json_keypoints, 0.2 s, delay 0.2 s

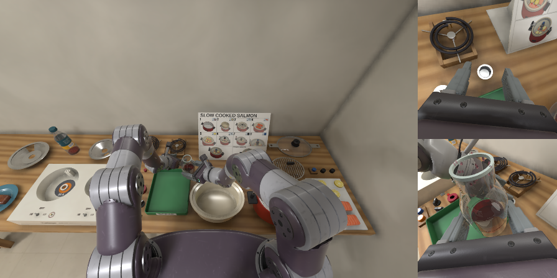R 465 97 165, 48 75 -46, 84 -54 0, 69. L 574 168 94, 62 -35 -70, -49 -87 0, 60. Base. Head 0 49. Camera 22 1 895, 66 0 -75, 0 -100 0
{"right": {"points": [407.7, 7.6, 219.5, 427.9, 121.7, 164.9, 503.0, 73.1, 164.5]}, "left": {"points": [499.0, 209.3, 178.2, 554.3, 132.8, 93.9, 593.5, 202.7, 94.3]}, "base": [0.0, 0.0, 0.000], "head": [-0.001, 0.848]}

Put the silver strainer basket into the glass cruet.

{"right": {"points": [407.4, 7.4, 219.9, 432.3, 118.6, 165.5, 498.2, 75.9, 165.1]}, "left": {"points": [514.9, 199.8, 141.8, 569.9, 123.2, 57.5, 609.1, 193.0, 57.6]}, "base": [0.0, -0.2, 0.000]}
